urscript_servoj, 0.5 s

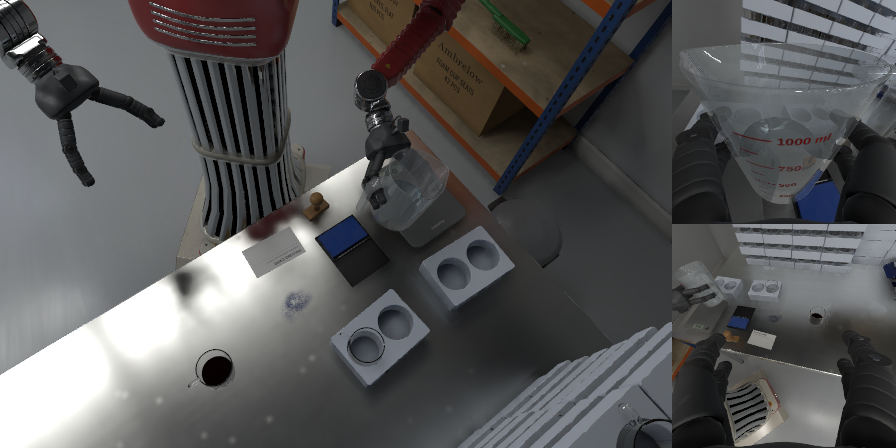R joints 49 41 -38 135 69 -78 106, 425 -50 371, 35 66 -66, 86 -51 -5, 126, tips 18 -74 147, 18 74 147, -18 74 147, -18 -74 147. L joints -55 45 2 138 -55 -56 -161, 310 445 175, 86 43 -27, 49 -85 20, 111, tips 18 59 147, 18 -68 148, -18 -62 147, -18 57 147. Torso joints 506. Camera 863 338 1098, -45 -2 -89, -15 99 5
servoj([0.8599, 0.7220, -0.6673, 2.3588, 1.2093, -1.3565, 1.8448]) # right
rq_move(0) # right
set_thumb([0.018, -0.074, 0.147]) # right
set_index([0.018, 0.074, 0.147]) # right
set_middle([-0.018, 0.074, 0.147]) # right
set_ring([-0.018, -0.074, 0.147]) # right
servoj([-0.9525, 0.7816, 0.0354, 2.4064, -0.9612, -0.9768, -2.8022]) # left
rq_move(31) # left
set_thumb([0.018, 0.059, 0.147]) # left
set_index([0.018, -0.068, 0.148]) # left
set_middle([-0.018, -0.062, 0.147]) # left
set_ring([-0.018, 0.057, 0.147]) # left
set_torso([0.506])

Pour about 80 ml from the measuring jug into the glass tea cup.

servoj([0.8573, 0.7238, -0.6670, 2.3598, 1.2088, -1.3548, 1.8436]) # right
servoj([-0.9825, 0.9734, 0.1275, 2.3382, -0.9865, -0.6459, -2.6188]) # left
rq_move(61) # left
set_thumb([0.018, 0.034, 0.148]) # left
set_index([0.018, -0.028, 0.151]) # left
set_middle([-0.018, -0.022, 0.147]) # left
set_ring([-0.018, 0.019, 0.145]) # left
